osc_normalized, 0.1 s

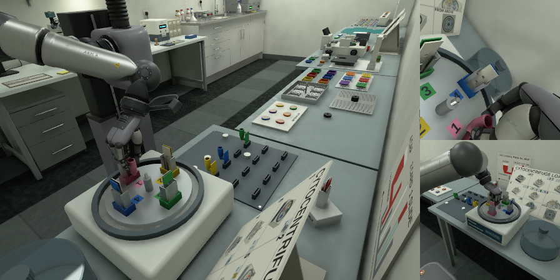R 433 -326 163, -1 -2 -100, 7 -100 2, 7, tips 13 24 105, 13 51 106, 5 37 54, -8 36 49. Base. Camera 855 -568 489, -52 67 -52, 81 59 -5

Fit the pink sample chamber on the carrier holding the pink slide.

[0.000, 0.000, 0.025, 0.000, 0.000, 0.005, 0.75, 0.000, -0.009, 0.001, -0.001, 0.009, 0.001, 0.000, 0.000, 0.000, 0.000, 0.000, 0.000, 0.000, 0.000, 0.000]
